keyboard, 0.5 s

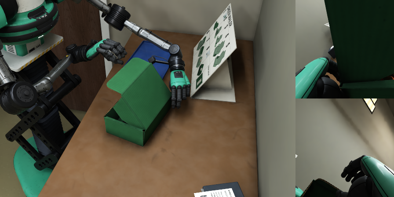R -101 647 1031, 84 33 -43, 29 -94 -16, 29, tips 15 26 124, 20 71 125, 4 69 125, -13 69 122, -27 68 110. L 110 829 968, 2 91 -42, -6 42 91, 10, tips 15 -35 124, 24 -59 125, 6 -59 126, -10 -40 66, -22 -39 59. Base. Camera 1656, 0 64 77, 100 0 0

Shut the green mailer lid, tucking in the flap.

R> d44 r40 s22 i13 j26 index 1 -2 0 little 0 1 0 L> thumb 0 1 0
